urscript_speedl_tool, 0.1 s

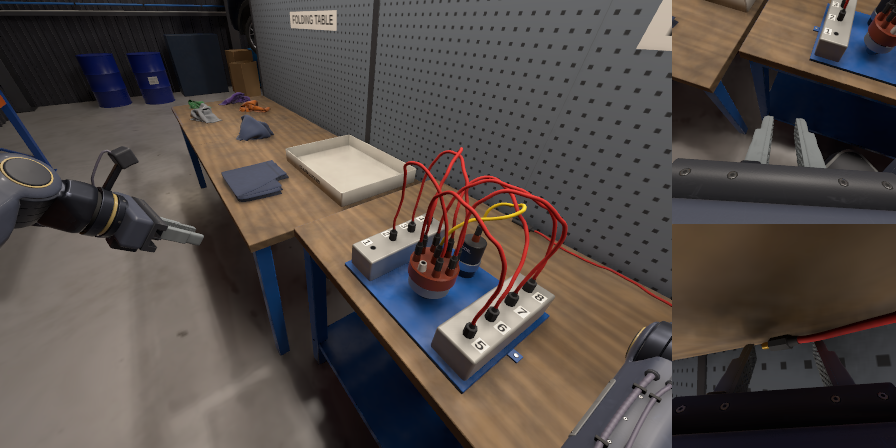R 928 563 305, 84 54 -6, 7 0 100, 61. L -267 320 395, 49 71 51, 72 -1 -69, 23. Base. Camera 1433, 0 60 80, 100 0 0

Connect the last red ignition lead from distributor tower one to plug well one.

speedl(in_tool([0.007, 0.000, 0.008, 0.00, 0.00, 0.00]), a=5) # right
rq_move(113) # right
speedl(in_tool([0.000, 0.000, 0.000, 0.00, 0.00, 0.00]), a=5) # left
rq_move(202) # left
set_base([0.000, 0.000, 0.00])
